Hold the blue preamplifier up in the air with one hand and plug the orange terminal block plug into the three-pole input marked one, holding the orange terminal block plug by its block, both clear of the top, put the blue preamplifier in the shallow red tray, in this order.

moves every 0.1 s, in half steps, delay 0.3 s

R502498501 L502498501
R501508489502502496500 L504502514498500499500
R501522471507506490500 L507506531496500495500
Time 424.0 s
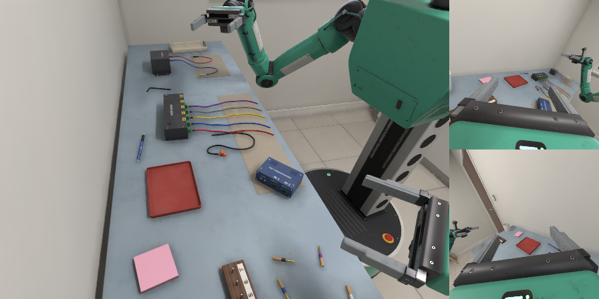C542 R494557445458507410410513543110e556631527 L553579306416507555553483583110e665634305

R501534455514508482500 L510514550491502491500
R500544444517512477500 L515520566486504488500
R499550441520514474500 L516526576483504484500
R501548446521514473490 L517526579482504484495
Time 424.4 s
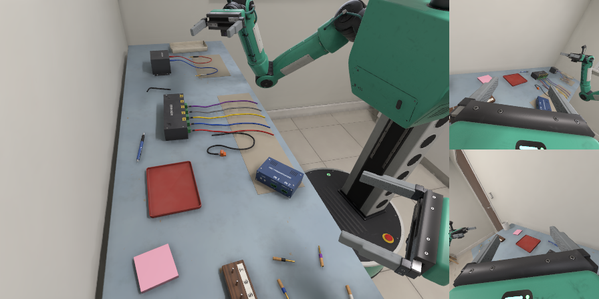C542 R494561440456513411412516546110e555631526 L554580310417510554553484584110e666634305

R500544453522514471500 L515528575481504481500e508482484
R501542455522514471490 L515530571481504481500e500478479
R502540458521514473500 L512532567479506480500e492476476
R499504502501500498500 L497494489503500504500e495504504
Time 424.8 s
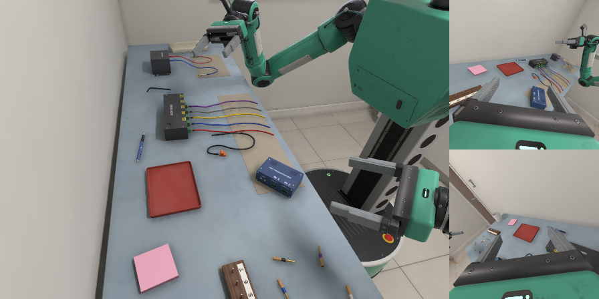C542 R493572428452535419422525557100e549627521 L557586326420527554553489584105e672631303

R500504500 L494478461
L500490479506498505497
R501498503
hold
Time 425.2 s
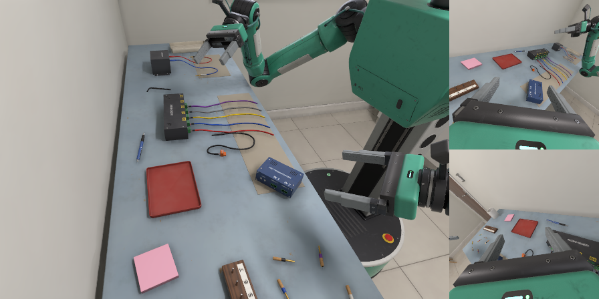C542 R493575425453542422425527560090e546625517 L558588331422533554554490584105e672629300

R500502500500500500460
R502516492504502497460
R503534481507504490460
R504552471512508481465
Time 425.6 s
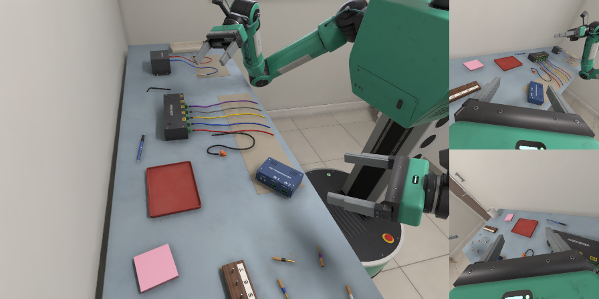C542 R493575425453542423425527560090e546625517 L558588330422532554554490584102e672629301

R504562462517510475500
R505562460518512474500 L496502500
R495504497500500500500 L495504497
R495506497
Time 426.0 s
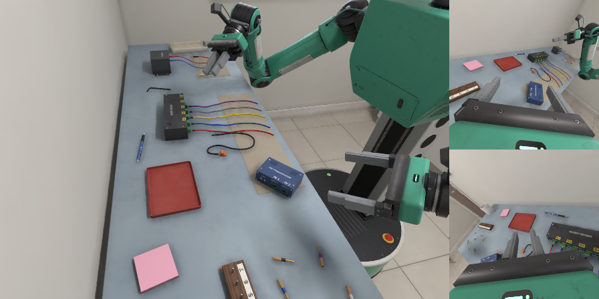C542 R494583422453552428431529566026e545625515 L558587331422532554554490584102e672629301

R496504495 L496500498
R496502495 L494500499
R497502496
R494504499500500500500 L493502501
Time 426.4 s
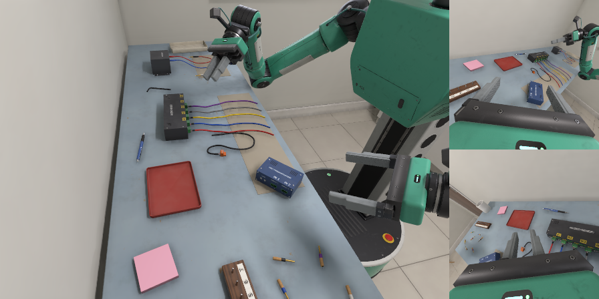C542 R494585421453554430432529567026e545625514 L559587331422532553553490584102e672629301

R494504499e494486520 L495502502
Re490474533
hold
R495498506e487462547 L495498504
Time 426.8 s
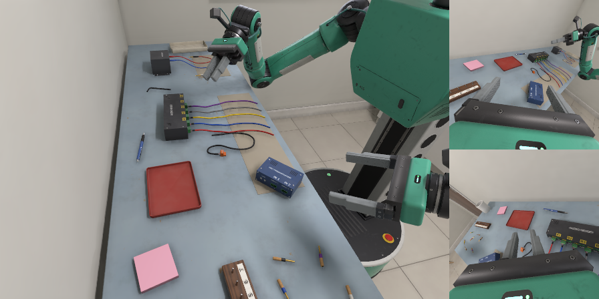C542 R494585420453554430432529567026e545625514 L559588330422532554554490584102e672629301

R495504504e495488518 L494500503
R501502507e510524472
R506492501e493482517 L509496500
R499498502 L503498499
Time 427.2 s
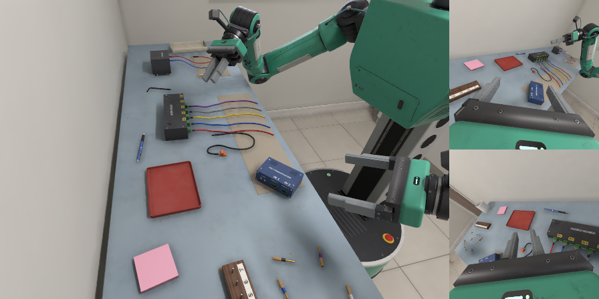C542 R492586420453554430432529568026e543622518 L558588330422532554553490584102e672629301

hold
R503500504 L501498503
hold
R500498500
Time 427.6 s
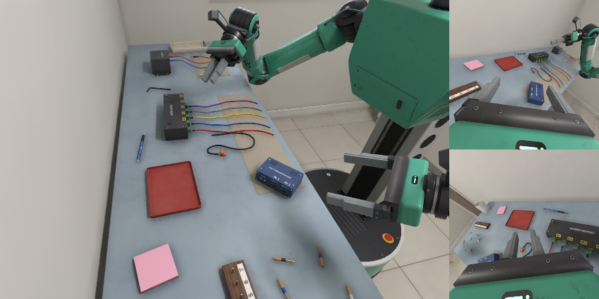C542 R493587420453554430432529567026e544623518 L558588330422532554554490584102e672629301

R500496500 L503496499
R502484501e497484496 L502484501e498484499
R502466501e497468496 L502466501e498468499
R502452501500500500500e496456495 L504452502e495458497
